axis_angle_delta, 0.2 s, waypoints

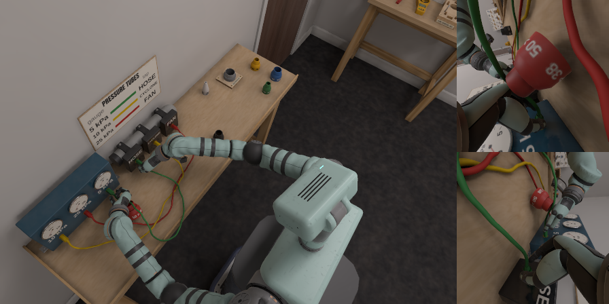R 683 1 51, 65 -2 -76, 3 100 0, 11, tips 13 22 104, 13 56 105, 6 36 61. L 681 160 49, 83 1 -56, -3 100 -2, 11, tips 13 -23 105, 13 -56 105, 5 -36 62. Base. Camera 144 352 1214, 23 -45 -86, -81 -57 9

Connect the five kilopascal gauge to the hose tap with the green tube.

right position: -3.7 0.0 4.9; rotation: -0.07 -0.06 -1.00 0.2; gripper: 1.2; thumb: 0.0 0.0 0.0; index: 0.0 -0.1 0.0; middle: 0.0 0.0 0.0
left position: -2.5 0.5 4.1; rotation: 0.38 0.92 0.07 0.3; gripper: 1.1; thumb: 0.0 0.0 0.0; index: 0.0 0.0 0.0; middle: 0.0 0.0 0.0
base: 0.0 0.0 0.0
